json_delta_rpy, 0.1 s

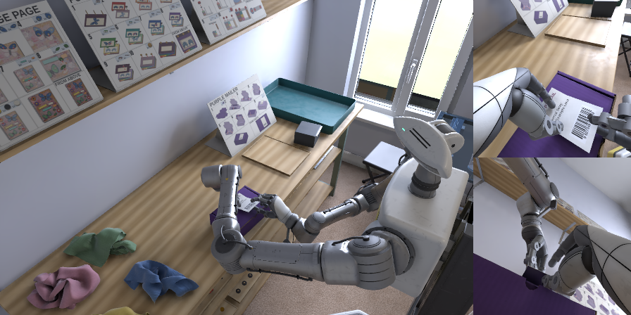R 591 -37 95, 95 6 -31, 31 -6 95, 8, tips 16 34 134, 17 68 135, 7 47 80, -11 43 71. L 666 -25 85, -46 -13 -88, -68 70 25, 15, tips 15 -28 135, 17 -71 135, 7 -47 80, -11 -44 71. Base. Camera 36 859 1172, 46 -64 -62, -82 -58 -1

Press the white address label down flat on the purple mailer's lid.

{"right": {"position": {"x": -1.2, "y": 0.8, "z": -0.4}, "grip": 0.15}, "left": {"grip": 0.26}}
